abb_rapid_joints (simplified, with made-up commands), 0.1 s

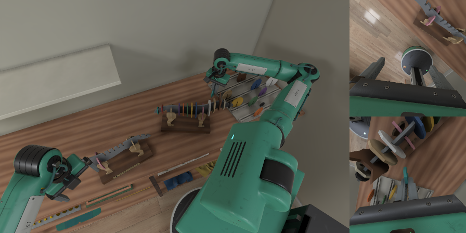R joints 96 94 -86 124 -84 98 -63, 390 -481 238, -1 1 -100, 100 6 0, 5. L joints 118 55 -92 114 -66 102 -118, 477 252 380, -1 0 -100, 0 -100 0, 110. Torso joints 633. Base. Camera 122 159 994, 37 -41 -83, -78 -62 -4
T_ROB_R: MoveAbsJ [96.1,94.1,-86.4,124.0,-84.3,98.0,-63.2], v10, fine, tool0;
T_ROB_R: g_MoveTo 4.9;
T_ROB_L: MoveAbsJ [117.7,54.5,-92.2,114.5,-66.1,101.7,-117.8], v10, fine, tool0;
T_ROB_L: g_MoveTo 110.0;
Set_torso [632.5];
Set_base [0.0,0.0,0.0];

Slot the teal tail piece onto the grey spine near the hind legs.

T_ROB_R: MoveAbsJ [96.0,85.9,-84.6,123.0,-82.1,98.9,-62.5], v400, fine, tool0;
T_ROB_R: g_MoveTo 0.0;
Set_base [0.0,-0.1,0.0];
